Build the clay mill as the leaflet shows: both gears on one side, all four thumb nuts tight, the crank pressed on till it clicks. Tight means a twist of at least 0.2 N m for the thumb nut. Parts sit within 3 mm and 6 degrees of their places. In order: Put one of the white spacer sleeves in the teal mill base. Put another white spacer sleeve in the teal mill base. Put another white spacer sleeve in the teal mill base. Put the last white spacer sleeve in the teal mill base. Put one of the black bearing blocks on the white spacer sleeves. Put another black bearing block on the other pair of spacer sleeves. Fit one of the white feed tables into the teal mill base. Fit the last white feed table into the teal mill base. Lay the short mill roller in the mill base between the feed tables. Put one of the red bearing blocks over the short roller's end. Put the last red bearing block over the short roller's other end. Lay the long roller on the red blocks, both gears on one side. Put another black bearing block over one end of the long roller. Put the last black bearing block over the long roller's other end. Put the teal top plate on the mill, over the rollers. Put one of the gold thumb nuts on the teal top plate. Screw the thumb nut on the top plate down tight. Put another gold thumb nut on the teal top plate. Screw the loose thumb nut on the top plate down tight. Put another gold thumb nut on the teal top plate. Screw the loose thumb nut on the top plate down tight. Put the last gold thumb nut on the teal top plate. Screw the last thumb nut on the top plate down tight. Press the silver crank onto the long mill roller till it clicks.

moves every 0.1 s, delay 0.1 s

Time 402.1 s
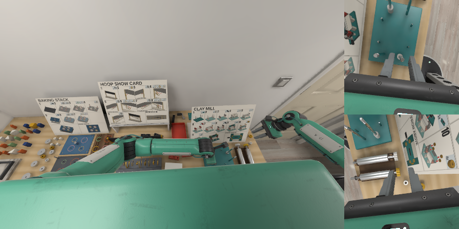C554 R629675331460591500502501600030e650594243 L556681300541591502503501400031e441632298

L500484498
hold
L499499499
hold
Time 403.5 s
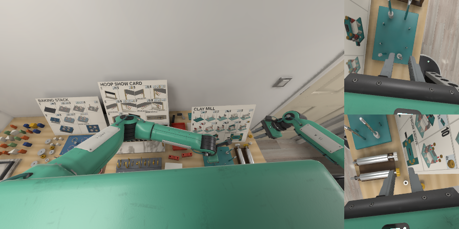C554 R629675331460591500502501600030e650594243 L556675300541591502502501400031e445609318

Le515461519
Le516462516
Le512476509
hold
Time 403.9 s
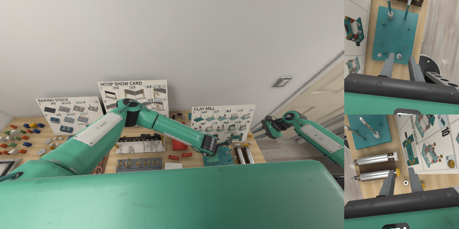C554 R628675331460591500502501600030e650594243 L556675299541591502502501400031e450595324

hold
hold
L484494502500500499505
L468488506
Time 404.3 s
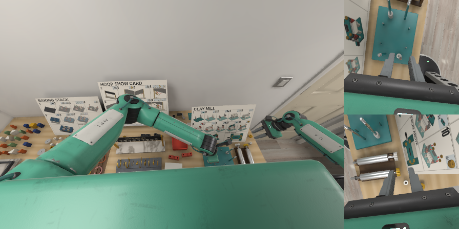C554 R628675331460591500502501600030e650594243 L556675299541591501502501400031e448594325

L453483510500499498500e455484511
L445480511500499498500e446480510
L441478511500500498500e441477507
L441478511500500498500e439476502
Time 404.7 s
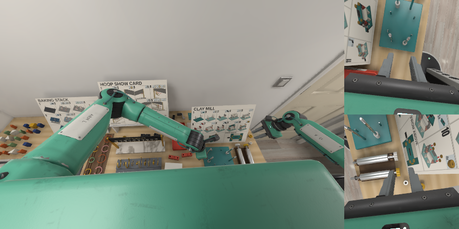C554 R628675331460591500502501600030e650594242 L536668304543590502503501400036e425587328

L441478511500499498500e438473498
L442479511
L441479512499500499500
L441479512499500498500e439468483
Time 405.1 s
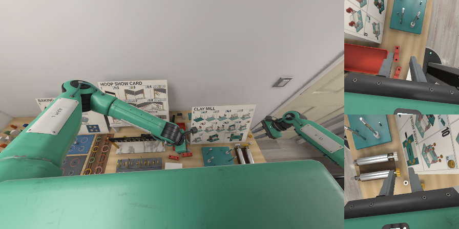C554 R629675331460591500502501600030e650594243 L512658309546589503504501400036e398576326

L440482512500499498500e440467478
L439485512500499498500e441468472
L439489512500500498500e446469468
L438492513500500498500e449473463
